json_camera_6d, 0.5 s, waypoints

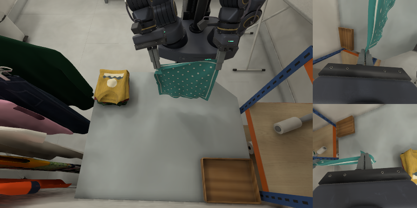R 2 -149 613, 25 85 47, -94 11 31, 1. L 234 -144 606, 0 80 60, 3 -60 80, 2. Base. Camera 817, -2 -42 -91
{"right": {"position": [0.002, -0.149, 0.613], "rotation": [-0.208, 0.518, -0.830, -0.945, 0.114, 0.308], "gripper": 0.001}, "left": {"position": [0.234, -0.144, 0.606], "rotation": [-1.000, -0.015, 0.028, 0.031, -0.598, 0.801], "gripper": 0.002}, "base": [0.000, 0.000, 0.000]}

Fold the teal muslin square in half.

{"right": {"position": [0.002, -0.155, 0.646], "rotation": [-0.208, 0.519, -0.829, -0.944, 0.113, 0.308], "gripper": 0.000}, "left": {"position": [0.236, -0.150, 0.639], "rotation": [-0.999, -0.015, 0.029, 0.032, -0.599, 0.800], "gripper": 0.000}, "base": [0.000, 0.000, 0.000]}
